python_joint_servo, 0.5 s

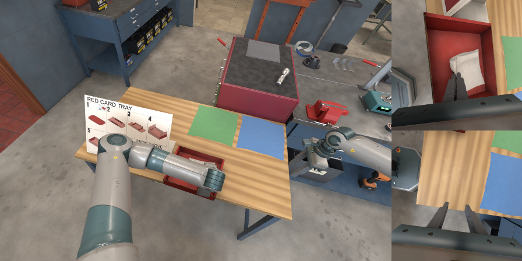R joints 96 33 -111 80 -75 68 -50, 702 -207 922, 0 14 -99, 100 4 0, 52. L joints 73 37 -99 123 45 -92 4, 554 193 830, 37 19 -91, 92 3 38, 3. Torso joints 726. Base. Camera 181 174 1650, 62 12 -78, 29 -95 8
right.servo_j([1.684, 0.578, -1.942, 1.397, -1.314, 1.186, -0.867])
right.gripper.move(0.052)
left.servo_j([1.275, 0.652, -1.736, 2.139, 0.794, -1.605, 0.063])
left.gripper.move(0.003)
torso.move(0.726)
base.move(0.000, 0.000, 0.000)

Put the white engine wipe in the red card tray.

right.servo_j([1.683, 0.578, -1.942, 1.396, -1.314, 1.186, -0.868])
left.servo_j([1.249, 0.661, -1.755, 2.194, 0.728, -1.631, 0.114])
